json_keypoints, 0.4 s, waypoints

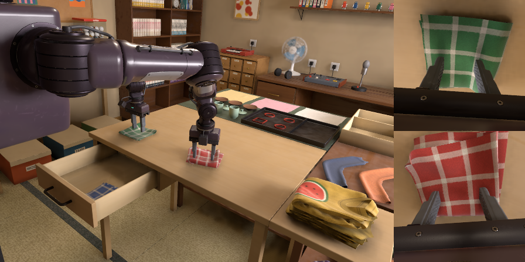R 627 -160 805, 13 7 -99, 44 -90 0, 59. L 632 214 812, 8 0 -100, 0 100 0, 46. Base. Camera -202 -709 1332, 75 53 -39, 60 -80 6
{"right": {"points": [611.7, -168.5, 924.1, 610.0, -124.7, 805.6, 644.8, -196.1, 805.3]}, "left": {"points": [623.0, 214.1, 931.1, 632.4, 246.9, 811.5, 632.2, 181.2, 811.5]}, "base": [0.0, 0.0, 0.000]}

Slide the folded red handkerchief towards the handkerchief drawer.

{"right": {"points": [616.0, -167.5, 919.0, 614.7, -124.1, 800.3, 647.2, -196.7, 800.0]}, "left": {"points": [625.1, 214.0, 918.3, 633.4, 247.2, 798.6, 633.2, 181.5, 798.5]}, "base": [0.0, -0.1, 0.000]}
